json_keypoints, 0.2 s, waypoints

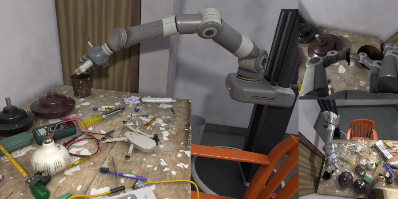R 932 261 165, 77 16 -61, 20 -98 0, 8, tips 0 -18 158, 30 108 170, 0 14 160, -30 108 170. Camera 405 1232 473, 15 -91 -39, -98 -18 5
{"arm": {"points": [839.3, 242.2, 238.7, 929.3, 275.0, 165.2, 935.0, 247.5, 165.2], "thumb": [0.0, -17.7, 158.3], "index": [30.3, 108.1, 169.8], "middle": [0.0, 13.6, 159.5], "ring": [-30.3, 108.0, 169.6]}}

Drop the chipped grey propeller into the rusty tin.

{"arm": {"points": [855.5, 203.7, 224.7, 949.2, 230.0, 153.8, 952.6, 210.3, 153.8], "thumb": [0.0, -15.2, 156.8], "index": [30.3, 105.8, 170.5], "middle": [0.0, 10.6, 158.0], "ring": [-30.3, 106.0, 171.2]}}
